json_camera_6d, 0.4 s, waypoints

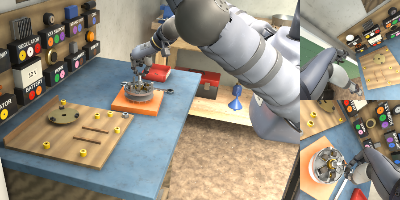R -37 -102 1181, -4 70 71, -100 -8 2, 3, tips 15 33 125, 16 58 126, 7 44 66, -9 41 58, -21 40 52. L -126 -260 754, -6 88 47, 100 9 -4, 96, tips 15 12 123, 21 -106 124, 4 -106 125, -13 -107 122, -28 -104 102. Base. Camera 570, 6 -88 -46
{"right": {"position": [-0.037, -0.102, 1.181], "rotation": [-0.066, 0.709, -0.702, -0.997, -0.078, 0.015], "gripper": 0.003, "thumb": [0.015, 0.033, 0.125], "index": [0.016, 0.058, 0.126], "middle": [0.007, 0.044, 0.066], "ring": [-0.009, 0.041, 0.058], "little": [-0.021, 0.040, 0.052]}, "left": {"position": [-0.126, -0.260, 0.754], "rotation": [0.079, -0.460, 0.884, 0.995, 0.087, -0.044], "gripper": 0.096, "thumb": [0.015, 0.012, 0.123], "index": [0.021, -0.106, 0.124], "middle": [0.004, -0.106, 0.125], "ring": [-0.013, -0.107, 0.122], "little": [-0.028, -0.104, 0.102]}, "base": [0.000, 0.000, 0.000]}

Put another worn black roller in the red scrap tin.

{"right": {"position": [-0.008, -0.138, 1.250], "rotation": [-0.376, 0.661, -0.649, -0.924, -0.220, 0.311], "gripper": 0.000, "thumb": [0.016, 0.040, 0.122], "index": [0.017, 0.051, 0.124], "middle": [0.007, 0.044, 0.066], "ring": [-0.010, 0.042, 0.059], "little": [-0.021, 0.040, 0.053]}, "left": {"position": [-0.126, -0.260, 0.754], "rotation": [0.079, -0.460, 0.884, 0.995, 0.087, -0.044], "gripper": 0.096, "thumb": [0.015, 0.012, 0.123], "index": [0.021, -0.106, 0.124], "middle": [0.004, -0.106, 0.125], "ring": [-0.013, -0.107, 0.122], "little": [-0.028, -0.104, 0.102]}, "base": [0.000, 0.000, 0.000]}
